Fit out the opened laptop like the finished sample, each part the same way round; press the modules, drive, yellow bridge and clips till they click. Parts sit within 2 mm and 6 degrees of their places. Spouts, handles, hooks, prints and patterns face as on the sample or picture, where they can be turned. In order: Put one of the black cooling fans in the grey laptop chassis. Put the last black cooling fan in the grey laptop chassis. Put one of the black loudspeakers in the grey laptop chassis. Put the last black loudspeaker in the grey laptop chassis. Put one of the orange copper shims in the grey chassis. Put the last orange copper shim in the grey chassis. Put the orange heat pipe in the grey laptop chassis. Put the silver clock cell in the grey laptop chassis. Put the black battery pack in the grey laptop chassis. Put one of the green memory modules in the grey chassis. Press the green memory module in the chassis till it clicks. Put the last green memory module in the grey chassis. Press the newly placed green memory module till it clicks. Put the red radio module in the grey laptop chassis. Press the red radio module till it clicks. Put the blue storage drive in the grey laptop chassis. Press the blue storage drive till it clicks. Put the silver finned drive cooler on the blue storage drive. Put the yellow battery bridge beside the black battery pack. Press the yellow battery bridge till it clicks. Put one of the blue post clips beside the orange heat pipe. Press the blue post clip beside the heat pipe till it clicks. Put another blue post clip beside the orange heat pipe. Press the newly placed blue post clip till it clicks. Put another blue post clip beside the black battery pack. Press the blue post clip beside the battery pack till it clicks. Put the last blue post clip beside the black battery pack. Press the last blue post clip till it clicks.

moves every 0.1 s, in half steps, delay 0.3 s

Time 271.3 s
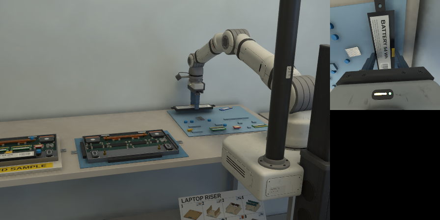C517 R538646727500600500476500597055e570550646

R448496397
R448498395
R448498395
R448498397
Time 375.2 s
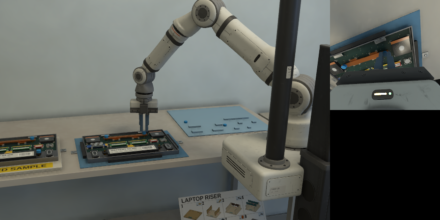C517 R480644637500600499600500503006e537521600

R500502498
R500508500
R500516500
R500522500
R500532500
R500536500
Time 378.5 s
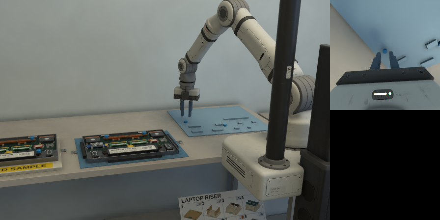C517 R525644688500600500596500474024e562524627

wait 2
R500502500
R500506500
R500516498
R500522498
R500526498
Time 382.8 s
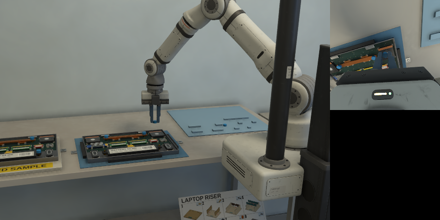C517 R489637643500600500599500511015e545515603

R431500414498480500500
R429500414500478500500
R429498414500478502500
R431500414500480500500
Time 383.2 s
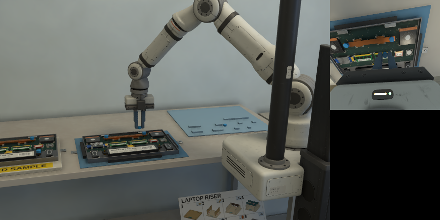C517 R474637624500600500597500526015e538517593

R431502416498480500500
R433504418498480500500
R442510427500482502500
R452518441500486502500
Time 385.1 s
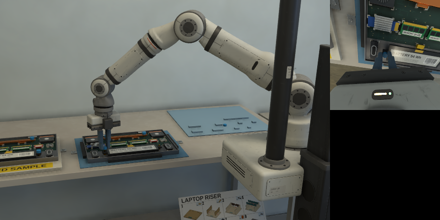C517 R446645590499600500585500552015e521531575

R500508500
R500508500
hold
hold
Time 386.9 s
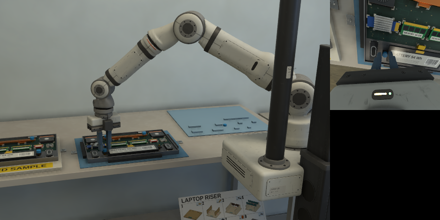C517 R446646590499600500585501552020e520531575

R500500500500500500487
hold
hold
hold
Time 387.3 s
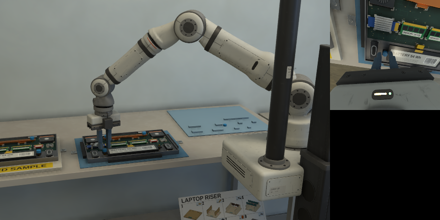C517 R446644590499600500585501552020e521531575

hold
R500502500
R500506500
R500514500
R500520500
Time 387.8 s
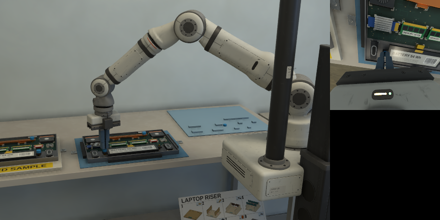C517 R446644590499600500585501552004e521531575

R500528500
R500538500
R500540500
R500540502
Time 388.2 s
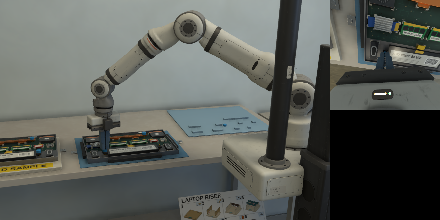C517 R446645591499600500585501552004e520531575

R500542502
hold
hold
R500536502
R502526502
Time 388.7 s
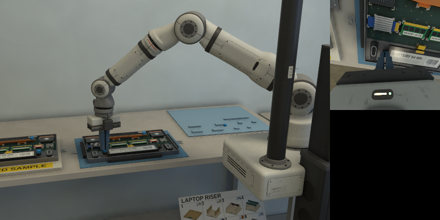C517 R446646590498600500585501552004e520532575

R504504504500498498500
R510480507500498498520
R531462522500498500500
R552454537500494500500
R577472554500490500500
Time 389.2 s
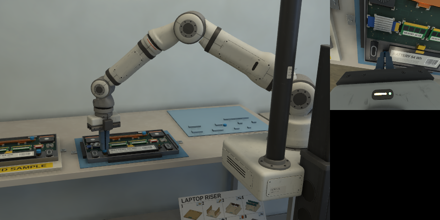C517 R446645590499600500585501552004e520532575

R594490567500490500500
R605498574500490500500
R607500576502488500500
R607502576502488498500
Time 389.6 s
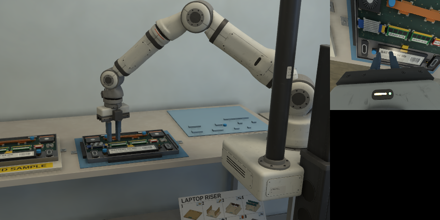C517 R456638598499600500583501556024e528522578

R609500576500488498500
R609500576500488498500
R609500576500488498500
R607500576502488500500
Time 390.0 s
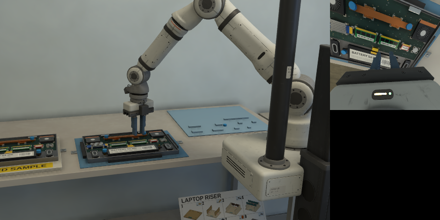C517 R476638612499600500578501562024e539512587

R607500576502488500500
R607500576500488498500
R607500576500488498500
R607500576502488498500
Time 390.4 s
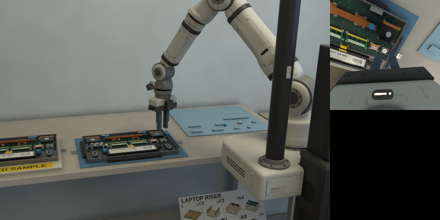C517 R502638630499600500572501570024e550507596

R609500576502488498500
R607500576500488498500
R607500576500488500500
R607500576502488500500
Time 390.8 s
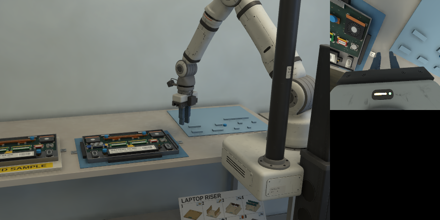C517 R521638644499600500566501575024e562504605

R607502576502488498500
R601508574500488498500
R592518567500490498500
R571524552502492500500
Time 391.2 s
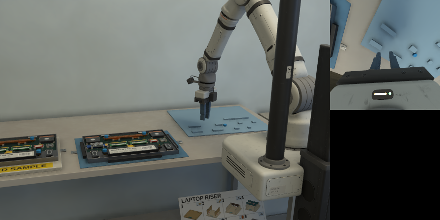C517 R547638662499600500558501581024e574504614

R548528533
R523520519502498498500
R508512508500498498500
hold
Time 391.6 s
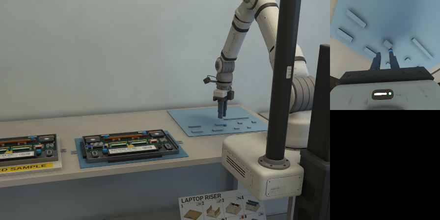C517 R565641675500600499552501585024e584508622

hold
R500500500
hold
hold
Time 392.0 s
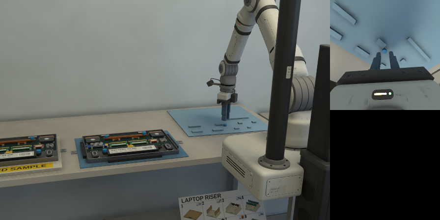C517 R570644678500600500550500586024e585510625

hold
R500502498
R498506498
R498514498
R498522498
R500526498
R500526500500500502500
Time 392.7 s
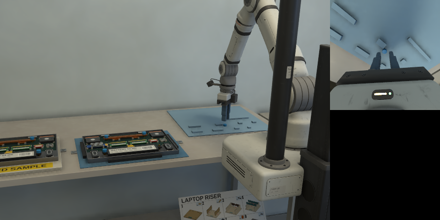C517 R569645678500600500551500586024e585510626

R500518500
R500510500
R500502500
hold
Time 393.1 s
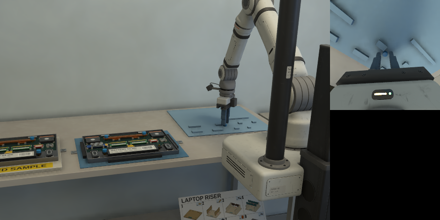C517 R569650678500600500550500586024e584513628

R500498500500500500486
hold
R500500500
hold
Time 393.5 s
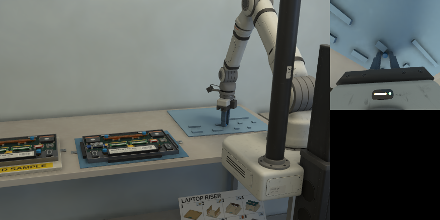C517 R569651678499600500551501586024e584514629

hold
R500500500500500500494
R500500500500500500504
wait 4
R500494500
R500484498
R496462494500498500500
R487446485500496500500
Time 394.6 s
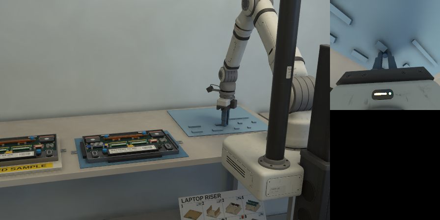C517 R569651678499600500551501586015e584514629

R470442468500490500500
R451452451500484500500
R434470436498480498500
R426486426498476500500
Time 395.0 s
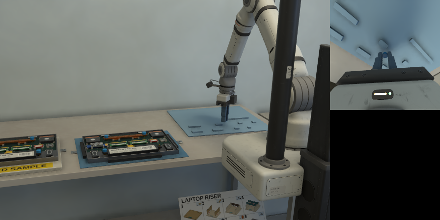C517 R568644677499600500549500587015e584510625

R421498422500474500500
R421500420500474500500
R419500421500476500500
R419498423498476502500
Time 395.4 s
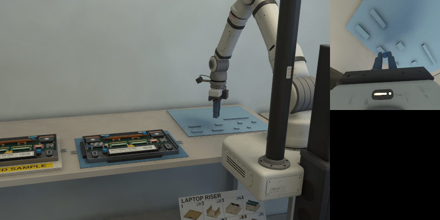C517 R555637664500600500536500593015e579503614

R421500420498474502500
R421500420500474502500
R419500421500474500500
R419500421498476500500
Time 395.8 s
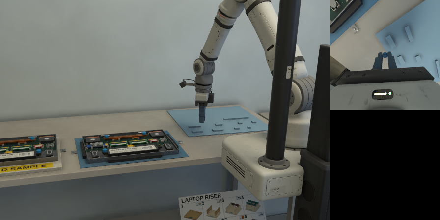C517 R538637647500600500519500598015e569501605

R419500421498474500500
R421500422500474502500
R421500422500476502500
R423502424498476500500
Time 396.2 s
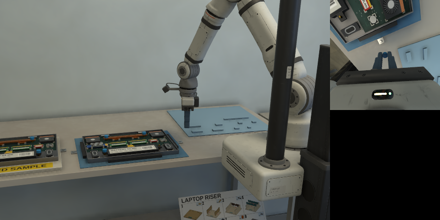C517 R523637633500600500502500600015e560501596

R432510432498478500500
R443518445500482502500
R464526464500488502500
R481528481
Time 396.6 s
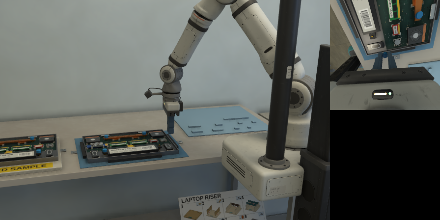C517 R505638614500600500481500598015e551502587

R492522494498498500500
R498512500
hold
hold
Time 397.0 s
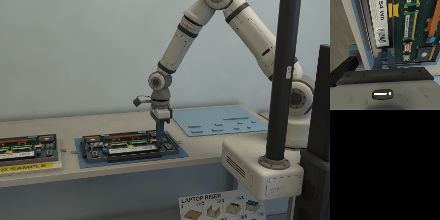C517 R496643605500600500472500596015e544506584

hold
hold
hold
R500502498
hold
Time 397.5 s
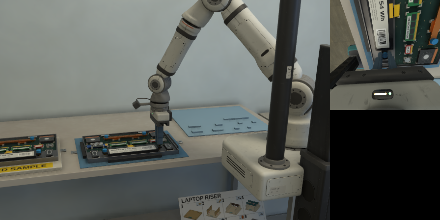C517 R496644605500600499472501596015e543507585

R500504498
R498504498
R498504498
R500506500
R500506500
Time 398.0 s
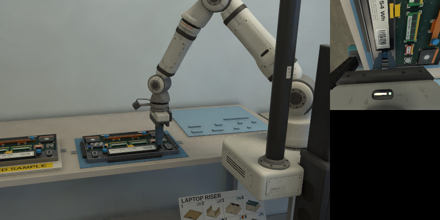C517 R496645605500600499472501596015e543508585

R500508500
hold
hold
hold
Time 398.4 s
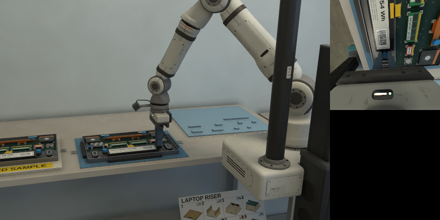C517 R496646605500600499472501596015e542508585

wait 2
R498504498
R498502498
R500502496
R502502498
R502502500
R502502502
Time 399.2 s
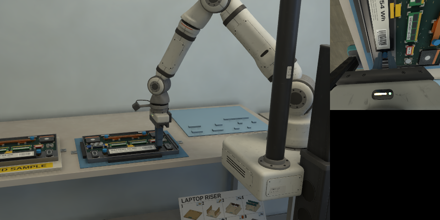C517 R496646605500600500472501596015e542508585

R498500502
R496500502
R498500500
hold
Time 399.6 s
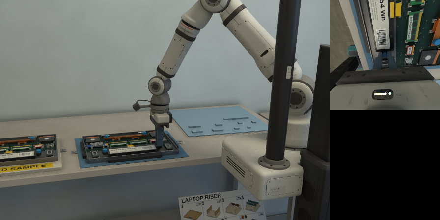C517 R496646605500600499472501596015e542508585

R498498498
hold
hold
R500500500
hold
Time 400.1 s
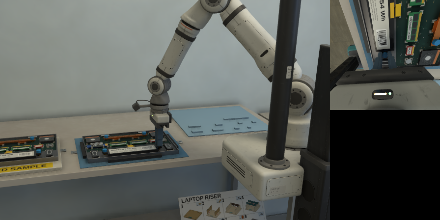C517 R496646605500600499472501596015e542509585

hold
R500502500
R500504500500500500510
R500504500500500500505
hold
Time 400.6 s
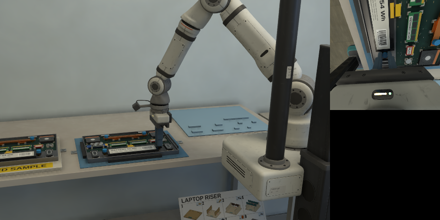C517 R496646605500600499472501596015e542508585

hold
R500498498
R500494498
R500490500
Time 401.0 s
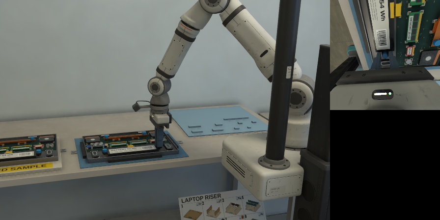C517 R496647605500600499472501596020e542509585

R500490500
R500490500
R500492500
hold
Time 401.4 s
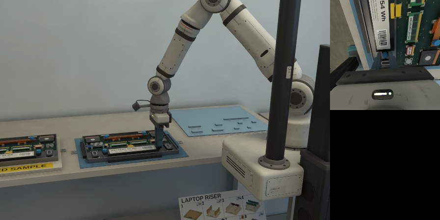C517 R496646605500600499472501596020e542508585

hold
R500500500500500500487
hold
hold
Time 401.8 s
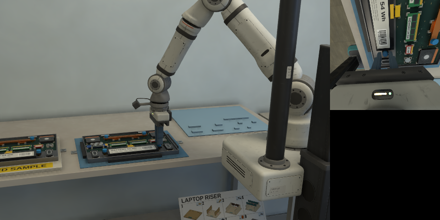C517 R496644605500600499472501596020e543507584

hold
hold
R500502500
R500504500
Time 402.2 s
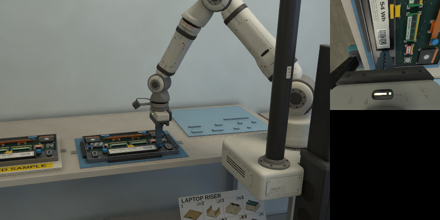C517 R496644605500600499472501596004e543507584

R500510500
R500516500
R500522500
R500530500
R500532500
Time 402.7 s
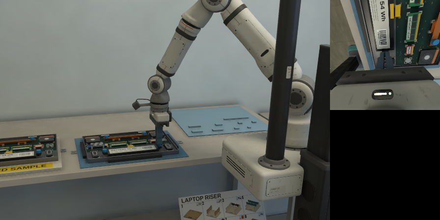C517 R496645605500600499472501596004e543508584

R500532500
hold
hold
hold
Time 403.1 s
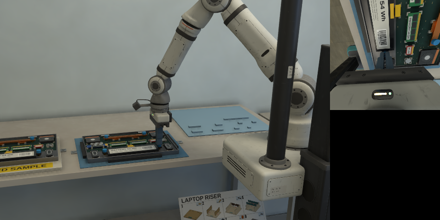C517 R496645605499600500472500596004e542508585

R500526500
R500516500
R500492500500502500500
R498464500500504500540
R488436501500516500540
R480426499500530500540
R466426500500546500540
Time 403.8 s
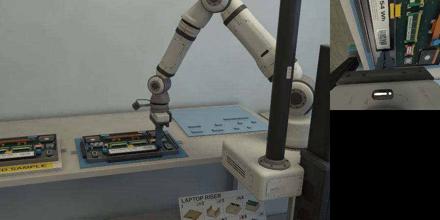C517 R496645605500600499472501596004e543508584

R458426502500558500540
R454426503500564500540
R452428503500568500540
R450428501500568500540
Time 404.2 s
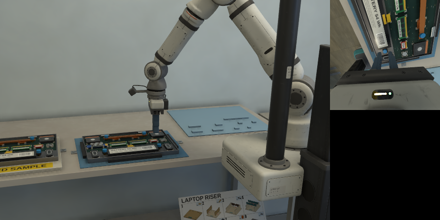C517 R491631605500600500493500600024e549502581

R450426501500568500540
R452426501500570500540
R452428503500570500540
R452430503498568500532
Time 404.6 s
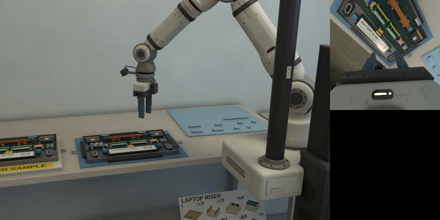C517 R483617605500600500535500594055e551500578

R452432503498566500500
R458446502500558500500
R468464502500546500500
R480482499500528500500
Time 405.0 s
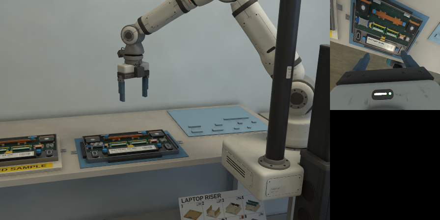C517 R471599606500600500580500561096e550500577

R490492501500514500500
R496498500
hold
R500502500
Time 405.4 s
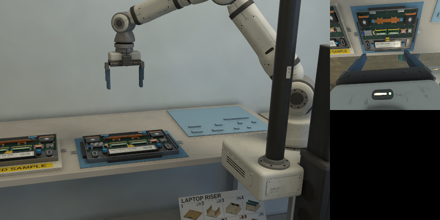C517 R464591606500600500595500530110e547502577

hold
hold
hold
hold
